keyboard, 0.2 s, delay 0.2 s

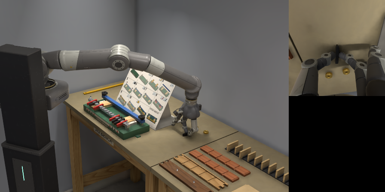R 238 1030 1865, -2 100 6, -45 -7 89, 8, tips 0 -16 173, 30 105 172, 0 16 178, -30 102 174. Base. Camera 1053, 0 40 91, 100 0 0

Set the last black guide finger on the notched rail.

> r4 z11 thumb 0 -3 0
